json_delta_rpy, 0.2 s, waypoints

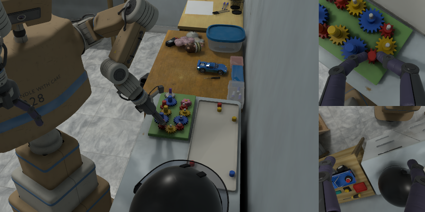R 344 -279 357, 0 0 -100, 0 100 0, 126, tips 0 -74 146, 0 74 147. L 372 268 52, 27 46 -84, 87 -50 1, 13, tips 0 16 146, 0 -14 146. Base. Camera 921 -544 856, -45 66 -60, 83 56 0

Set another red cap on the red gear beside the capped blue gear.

{"right": {"position": {"x": 0.2, "y": 0.0, "z": -0.1}}, "left": {"position": {"x": 0.3, "y": -0.9, "z": 0.8}, "rotation": {"roll": -0.1, "pitch": 0.1, "yaw": 0.0}, "grip": 0.12, "thumb": {"thumb_x": 0.0, "thumb_y": 2.0, "thumb_z": 0.0}, "index": {"index_x": 0.0, "index_y": -2.0, "index_z": 0.0}}, "base": {"forward": 0.1, "left": -0.1, "turn_left": 0.0}}
